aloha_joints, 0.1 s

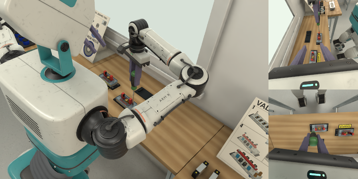R joints 102 16 -83 94 -78 99 -84, 421 -22 192, 0 0 -100, 29 96 0, 29. L joints 95 75 -84 98 -44 74 114, 452 243 238, 10 -76 -64, -99 -8 -7, 60. Torso joints 311. Base. Camera -213 -504 844, 60 45 -66, 64 -77 6
[1.657, 1.318, -1.461, 1.713, -0.764, 1.300, 1.986, 0.47, 1.776, 0.286, -1.455, 1.640, -1.359, 1.725, -1.462, 0.22, 0.311, 0.000, 0.000, 0.000]

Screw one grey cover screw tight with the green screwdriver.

[1.656, 1.318, -1.462, 1.714, -0.764, 1.298, 1.984, 0.47, 1.757, 0.276, -1.433, 1.632, -1.376, 1.753, -1.974, 0.00, 0.312, 0.000, 0.000, 0.000]
